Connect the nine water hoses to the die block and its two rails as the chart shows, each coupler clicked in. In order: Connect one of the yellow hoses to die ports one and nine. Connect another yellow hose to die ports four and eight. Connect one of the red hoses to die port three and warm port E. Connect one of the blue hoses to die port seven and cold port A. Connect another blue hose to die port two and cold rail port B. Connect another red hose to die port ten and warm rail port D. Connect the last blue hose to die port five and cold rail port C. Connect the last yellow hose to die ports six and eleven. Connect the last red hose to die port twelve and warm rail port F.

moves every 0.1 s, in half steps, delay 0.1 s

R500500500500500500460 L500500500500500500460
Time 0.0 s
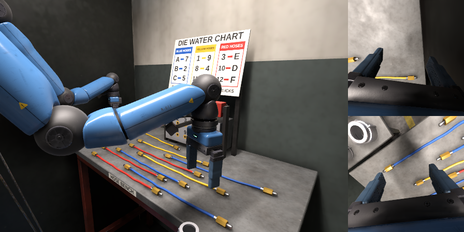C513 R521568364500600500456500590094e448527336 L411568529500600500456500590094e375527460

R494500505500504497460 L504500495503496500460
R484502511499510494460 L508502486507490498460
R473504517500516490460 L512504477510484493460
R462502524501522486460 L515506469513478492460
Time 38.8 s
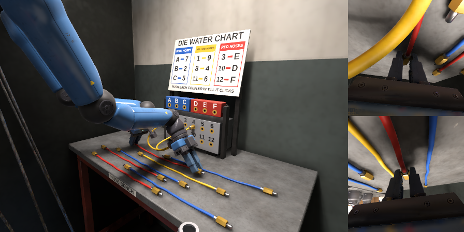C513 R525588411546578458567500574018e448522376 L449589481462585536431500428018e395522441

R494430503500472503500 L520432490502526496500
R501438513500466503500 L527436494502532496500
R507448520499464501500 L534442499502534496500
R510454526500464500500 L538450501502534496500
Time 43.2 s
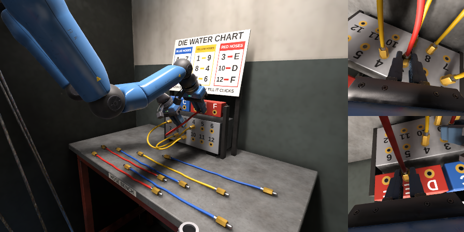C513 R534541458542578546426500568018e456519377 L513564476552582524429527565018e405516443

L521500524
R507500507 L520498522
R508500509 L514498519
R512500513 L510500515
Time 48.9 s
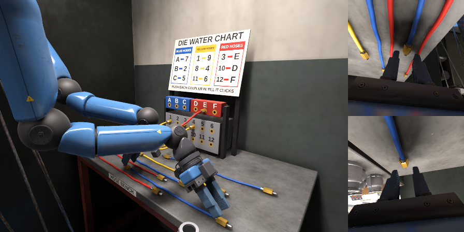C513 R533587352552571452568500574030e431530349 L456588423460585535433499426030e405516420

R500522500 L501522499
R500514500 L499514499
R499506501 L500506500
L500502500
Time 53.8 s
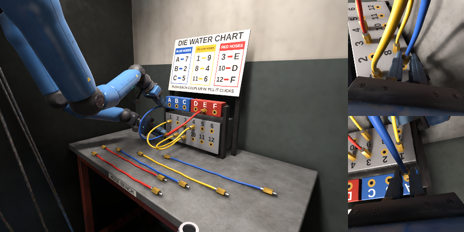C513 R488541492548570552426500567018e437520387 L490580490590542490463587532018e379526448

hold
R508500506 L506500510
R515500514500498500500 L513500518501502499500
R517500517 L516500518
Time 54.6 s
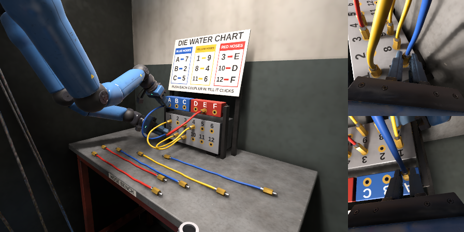C513 R492541495547571552426501567018e439517391 L493580493590541489464587533018e384523453

hold
hold
L507500507500498500500
hold
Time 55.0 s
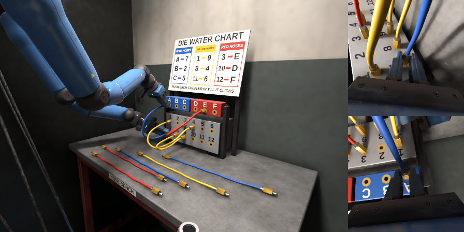C513 R492541496548571552426501567018e439516392 L494580494590541489464587533018e385523454

hold
L509500510
R504498504 L515500516
L518500524
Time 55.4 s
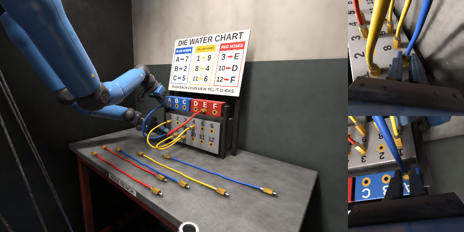C513 R492541496548571552426501567018e440516392 L494580494590541489464587533018e385523454

L524500527
R505500506
R508500509
R512502513 L512500516
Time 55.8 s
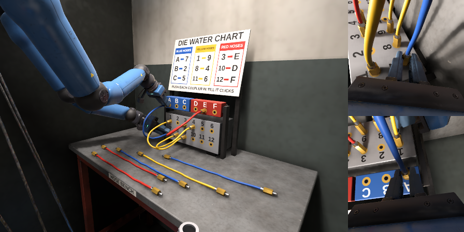C513 R492541496548570553426500567018e440516392 L495580495590542487464587533018e388521457

R517502519 L508500512
R523502523 L507500507
R525502526 L505500506
R521500521
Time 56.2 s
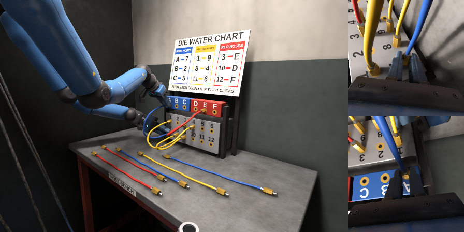C513 R494541497547572551426501567018e441515394 L495580495590542489463587533018e387522456

hold
hold
R512500511 L501500504
R503500503 L499500501
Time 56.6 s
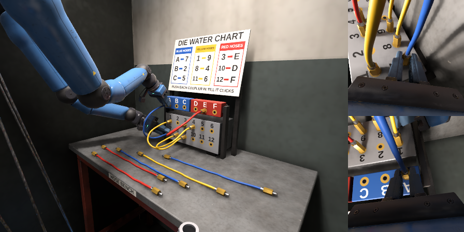C513 R494541497547572551426501567018e441515394 L495580495590542490463587533018e387522456

R497500497 L496500498
R496500496 L495500497
R496500496
R496498496500500500500
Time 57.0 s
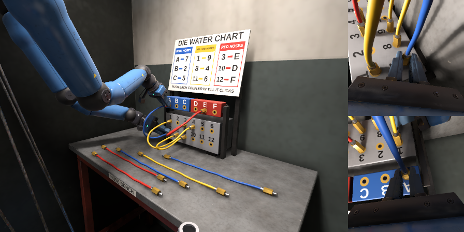C513 R494541497548570553426500567018e440516392 L495580495590541490464587533018e385523454

hold
hold
R496500496500500500512 L495500497500500500512
hold
hold
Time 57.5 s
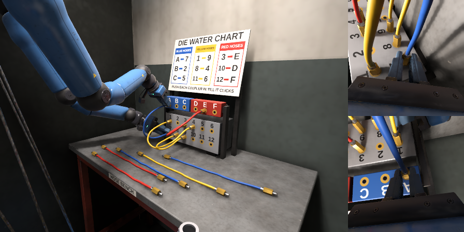C513 R494541497548570553426500567018e440516392 L495580495590541490464587533019e385523454

hold
hold
hold
R495492494 L492496500
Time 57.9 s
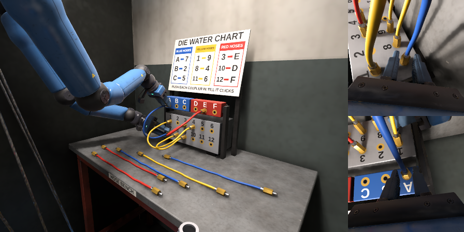C513 R493541497548570553426500567030e440516392 L494580495590541490464587533030e385523454

R485478484 L473488503
R485466471500502500500 L457484503500498503500
R492460461501506499500 L448486501501494507500
R506462449501512499500 L444492494504490513500
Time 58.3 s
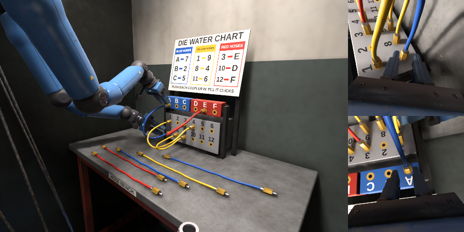C513 R491534491549570552427500568030e438519388 L486578495589544492461586533030e377526449

R522470435500520500500 L441500488505486520500
R537480424500524500500 L442508483504482526500
R544490420500526500500 L443514478504480526500
R547498421499526501500 L445514474506478527500
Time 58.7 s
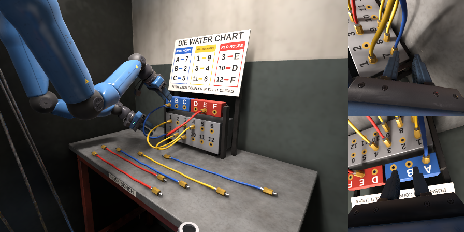C513 R497530475557570544439500579030e438522382 L472579492580559505442576529030e366530438

R546502419499526501500 L448514472504478529500
R544504418497528500500 L451514469504478529500
R546508419497528500500 L452512465504480529500
R547512418499528501500 L456510459504480529500
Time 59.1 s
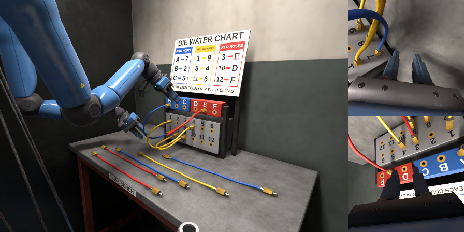C513 R506530459563570532454500589030e438524377 L463582486566573517425563522030e359530432

R547514415500528500500 L460510455504478529500
R548520412499528501500 L465508451504478529500
R548524412499530501500 L473504446504478529500
R546528413499530501500 L481502439503478527500
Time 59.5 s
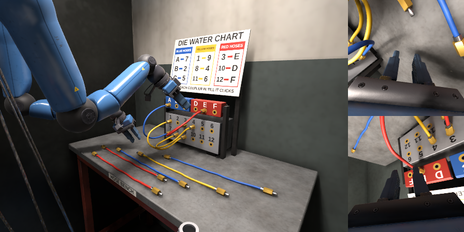C513 R517534440568571518474500597030e438526370 L454583475545584529411544510030e353530429

R546534413499530501500 L488498436503478527500
R545540415498530504500 L498494432503478527500
R543546416498532504500 L507492427503478527500
R540550416498532504500 L514490426503480527500
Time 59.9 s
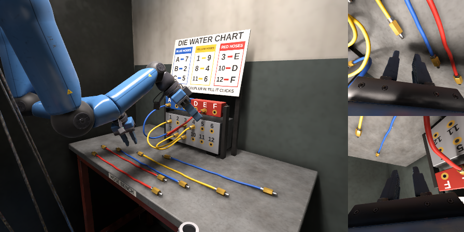C513 R527542421568573501497501600030e438527364 L452582461522590538403525495030e358530431

R539550417498530504500 L518486425504480526500
R535548426498528504500 L518484427503480524500
R529544436500524503500 L518486436502482520500
R521534452500518503500 L514488450501486516500
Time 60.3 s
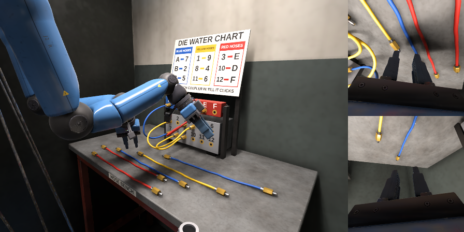C513 R535554404564575486519502598030e439528360 L456579445499590543402508480030e375529429

R512522468499512501500 L509490465499492511500
R507510483500508500500 L505494479498496507500
hold
R500498500
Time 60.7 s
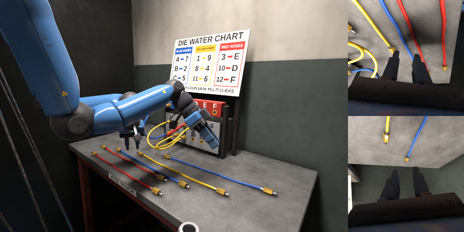C513 R538558398562576481528502596030e440528359 L458578438490590543403501475030e384526426

L500500500500500500500
hold
B502496500
R500500500 B507486500
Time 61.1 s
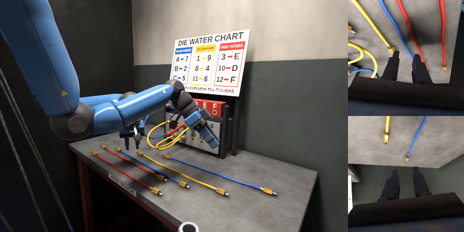C513 R538558398562576480528502596030e440528359 L457578438490590543403501475030e385526426

B514473500
B521461500
B524455500
B523456500
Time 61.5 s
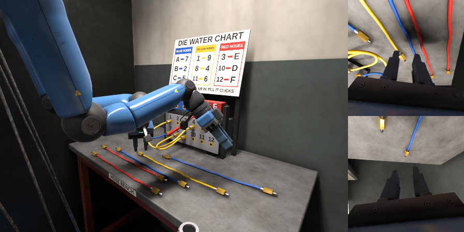C513 R551557392563575480528502596030e451528355 L470577433490590542403502475030e396526421

B520462500
B514473501
B506488501
hold
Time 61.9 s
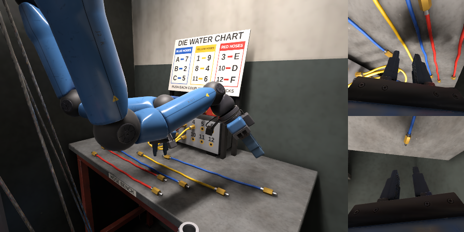C513 R569559384562576481527502596030e469528347 L488578425489590543403500475030e413526414

hold
hold
hold
hold
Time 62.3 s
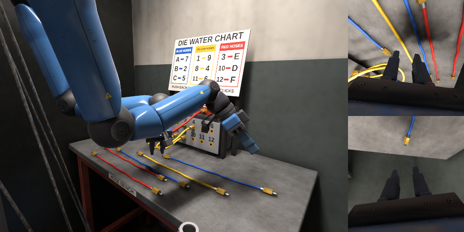C513 R565557386563575481527502596030e469528347 L485578426490590542403501475030e413526414

hold
hold
hold
hold
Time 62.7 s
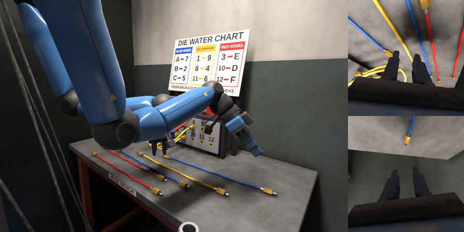C513 R567558385562576481528502596030e469528346 L487578425490590543403501475030e414526413

R506512500499506499500 L500500503
R517532498500512497500 L505500503
R527550497500520497500 L510500505
R531560499499524496500 L511500509
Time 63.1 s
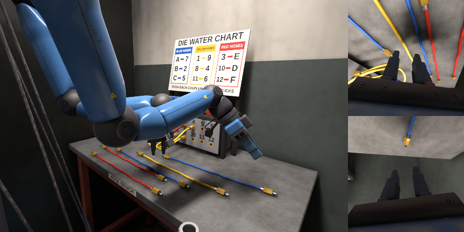C513 R569563385562575476534502594030e470527348 L486578426490590543403501475030e414526414

R531564502499526496500 L508500512
R528564502500526494500 L505498512
R523554501500524494500 L504498510
R517544501499520496500 L504500507
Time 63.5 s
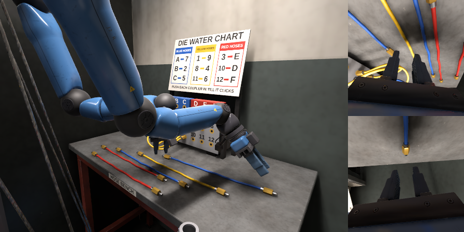C513 R576577385559572464552501585030e479524355 L488578428490590543403501475030e415526414

R514532501500514497500 L503500503
R510522499500508497500 L503498503
L501498501
R500502500
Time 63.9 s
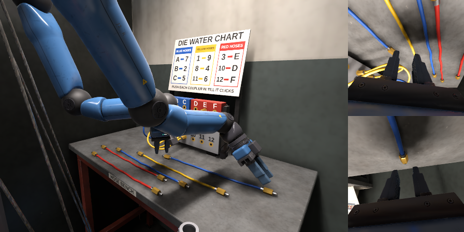C513 R579584385557571458560500580030e486519361 L489578429490590543403501475030e416525414

hold
hold
hold
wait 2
R500498500 L501500499
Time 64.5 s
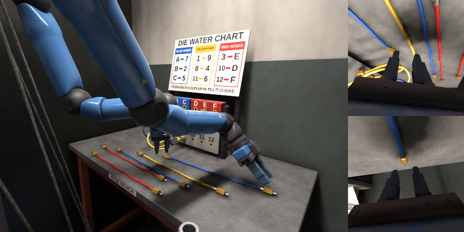C513 R579584385557571458560500580030e486519361 L489578429490590543403501475030e416525414

hold
hold
hold
R501516499500504500500
R501530499
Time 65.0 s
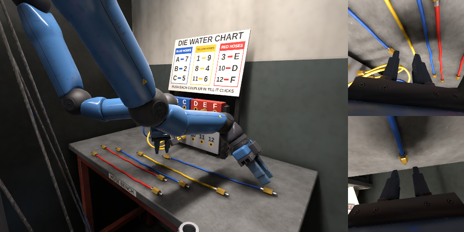C513 R579584385557571458560500580030e487519362 L489578429490590543403501475030e416525414

R500532500500502500500
R500528500
R500522500
R500514500
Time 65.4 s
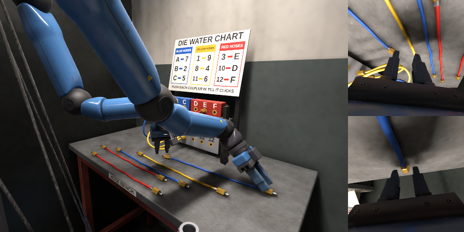C513 R579591384556571456562500579030e490516364 L489578429490590543403501475030e416525414

R499506501
hold
hold
R500500500501500501470
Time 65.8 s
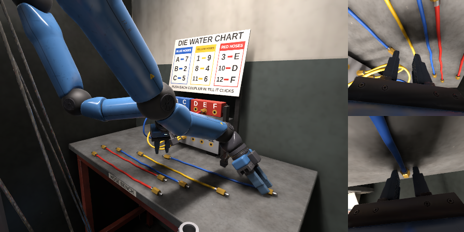C513 R579592385556571457561500579030e490516364 L489578429490590543403501475030e416525414

hold
hold
hold
hold
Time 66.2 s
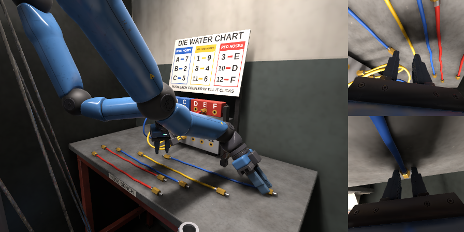C513 R579592385555571457562500579019e491516364 L489578429490590543403501475030e416525414

hold
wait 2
R496482490499502499500 L506504492497498500500
R489464478 L512510484497496500500
R476454455499506499500 L519512483497496500500
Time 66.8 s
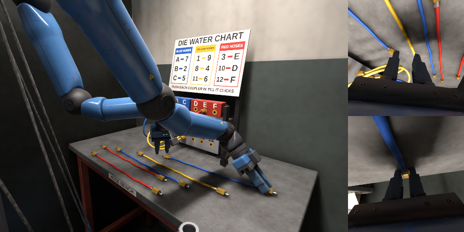C513 R579591384555571456562500578018e489517363 L490578429489590542403501474030e417525414

R463454431497510497500 L522514486497494500500
R452464416499512499500 L528512489499494499500
R447478410499512499500 L530510492499494499500
R443486406497514500500 L531508499497494500500
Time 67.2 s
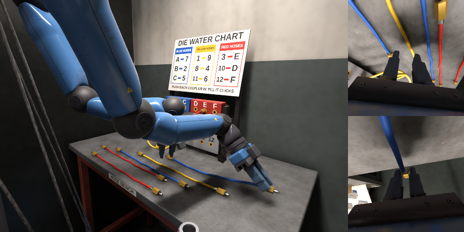C513 R571582371553570453566499575018e477525351 L495581426488591540405500470030e423522413

R442492407499514501500 L531508505499494501500
R440496409500514500500 L530508513500494500500
R440500411500514500500 L529506517501494499500
R445500420499512501500 L524504518501496499500
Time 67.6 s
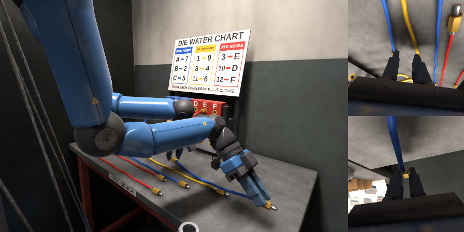C513 R558580350548571448573499568018e462530339 L502583427485591539406500465030e432518413

R454500434499510501500 L520504517500496500500
R469500453500508500500 L516502515
R481500469 L511500509500498500500
R490498485 L504502504
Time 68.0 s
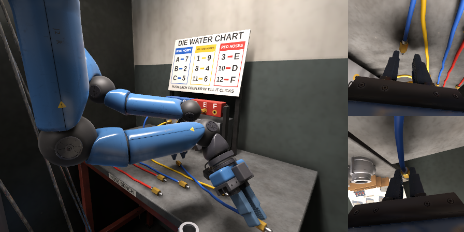C513 R548580335544571445579500562018e450530332 L507584430484591539407500462030e439513414

hold
hold
R500500500500502500500 L500498500
hold
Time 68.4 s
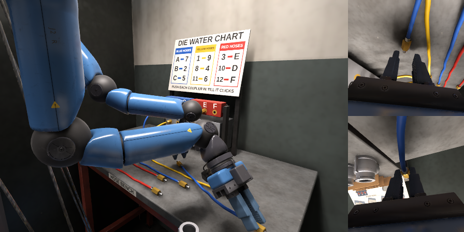C513 R547580334544571445579500562018e450530332 L507585431484591539408500462030e439513414

hold
L507508493500502500500
L512516489
L508518491
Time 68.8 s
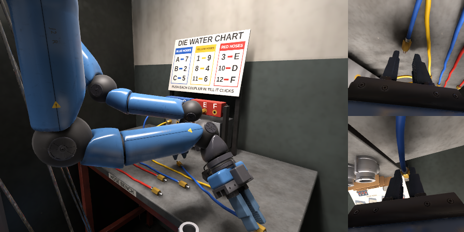C513 R547580334543571444579500561018e450530332 L508585430484591539407500462030e440513414

L502518496
L501522499
L500524500
L500520500
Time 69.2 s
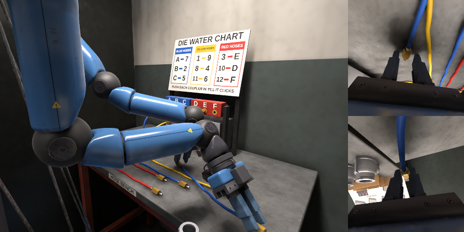C513 R547580334543571444579500561018e450530332 L509590429484591539407500463030e443510413

L500514500
L497508500
hold
R500498500 L500500500
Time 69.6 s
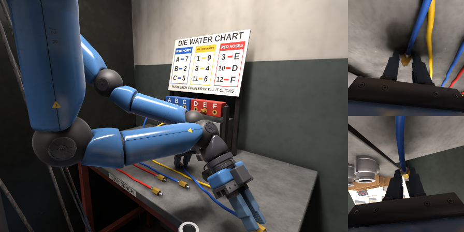C513 R547580334543571444579500561018e450530332 L509593429484591539407500463030e445509413

L500500500500500500470
hold
hold
hold
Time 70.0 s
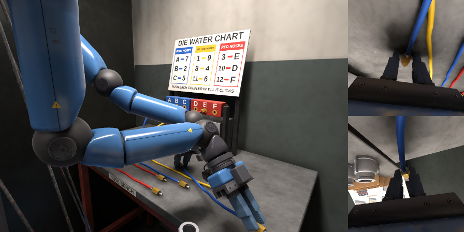C513 R547580334543571444579500561018e450530332 L509593429484591539407500463030e445509413

hold
hold
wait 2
R500496500 L500478500
R500490503500498500500 L499458499500502500500
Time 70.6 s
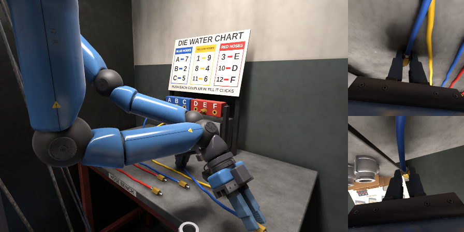C513 R547580334543571444579500561018e450530332 L509593429484591539407500463018e445509413

R499482520501490499500 L489452488499504499500
R499472541502482496500 L477450477497508497500
R499464562505474493500 L463448477496510496500
R498458579506468492500 L454448482496512496500
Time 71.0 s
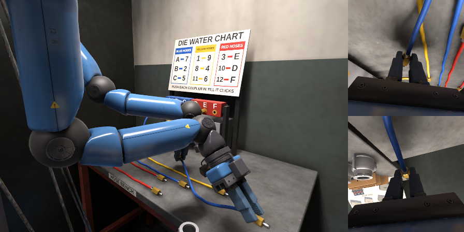C513 R547576338548571448575499567018e449530331 L507583427487592538406501466018e436515413

R495456588505466493500 L450452491496514496500
R492454593506464495500 L451456499498516494500
R487454594507464493500 L452458506498516494500
R483454595507464493500 L453460513499514496500
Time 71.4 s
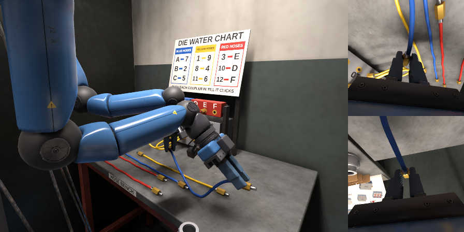C513 R546566357563570465555492583018e447530328 L496573424496593536403505476018e420524413

R480454598506464495500 L455462519499514496500
R477454598506466495500 L459464523499514496500
R474454598506466495500 L462466526499512496500
R470456596506466495500 L464468529502512496500
